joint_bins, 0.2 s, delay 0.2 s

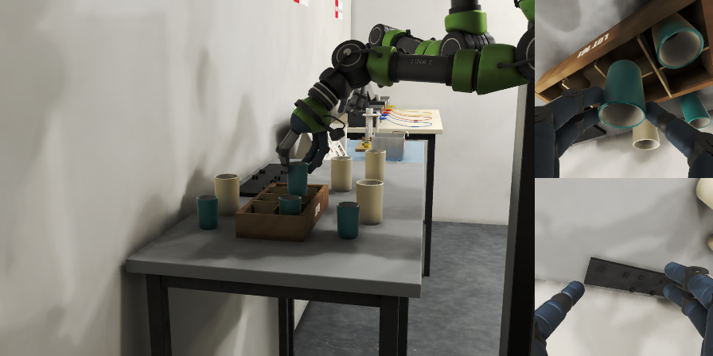R joints 64 -17 121 14 -62 -162, 304 -498 193, 39 15 -91, -27 96 4, 77, tips 0 -48 146, 12 47 147, -12 46 147. L joints -24 -14 108 -31 -59 -100, 455 84 131, 26 -30 -92, 77 64 0, 37, tips 0 27 145, 12 -27 146, -12 -27 147. Torso joints 832. Base. Camera 452 1235 355, 6 -98 -21, -100 -5 -2

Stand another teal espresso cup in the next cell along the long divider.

128 128 128 128 128 128 157 128 128 128 128 128 128 128 128 128 128 128 124 127 131 130 45 128 128 128 128 128 128 128 128 128 128 128 128 128
